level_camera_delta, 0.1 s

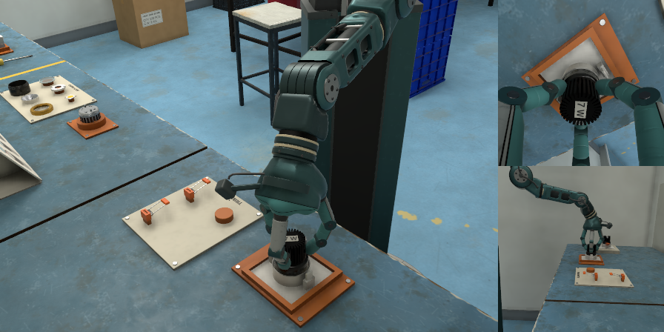R 37 493 531, -1 100 0, 41 0 91, 39, tips 0 -28 152, 24 14 152, -23 13 152. Base. Camera 555, -3 54 84, 100 5 0

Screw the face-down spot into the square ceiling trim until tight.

R500498500500497500501t500499500i501500500m499500500 B500500500
